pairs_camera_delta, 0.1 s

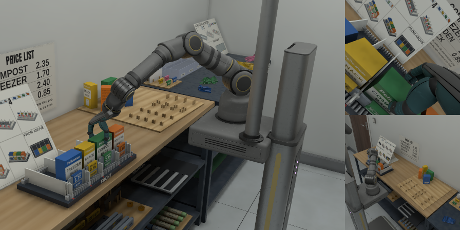R -253 89 1471, 5 95 30, -89 -10 44, 34, tips 12 16 104, 17 62 105, 4 63 105. Base. Camera 757, 6 -93 -36

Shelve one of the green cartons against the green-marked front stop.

position x=+1 y=+1 z=+0 rotation rx=+0.0 ry=+0.0 rz=-0.1 grip=-14 thumb thumb_x=+1 thumb_y=+6 thumb_z=-1 index index_x=+0 index_y=-4 index_z=-1 middle middle_x=+0 middle_y=-3 middle_z=-1 | base forward=+0 left=+0 turn_left=+0.0
